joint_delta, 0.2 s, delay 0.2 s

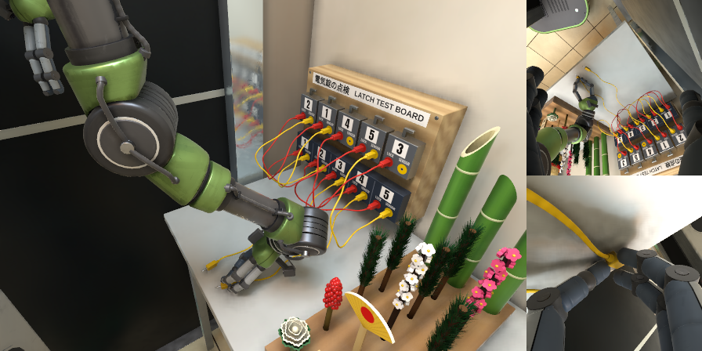R joints 83 0 54 33 -86 113, 145 -353 799, -16 72 -67, -95 8 31, 4, tips 0 -12 145, 12 11 147, -12 6 146. L joints -60 -2 140 -25 -94 -144, 309 -92 1223, 8 -21 -97, 96 -26 14, 126, tips 0 75 145, 12 -74 147, -12 -74 147. Torso joints 836. Base. Camera -282 -404 1370, 83 -4 -56, -5 -100 0

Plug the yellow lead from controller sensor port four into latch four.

R501499503499499500496t500535478i500467481m500476485 L500500500500500500500 B500500500
